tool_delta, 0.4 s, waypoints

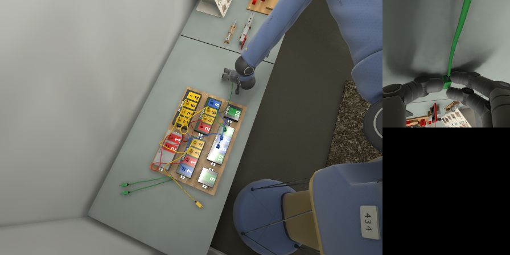R 185 1143 700, -9 78 62, -97 -22 13, 6, tips 0 -15 159, 15 16 160, -15 11 160. Base. Camera 2005, -5 95 32, 100 5 0

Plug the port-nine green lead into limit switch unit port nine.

R501499501500500500494t500502498i500497499m500497499 B500500500
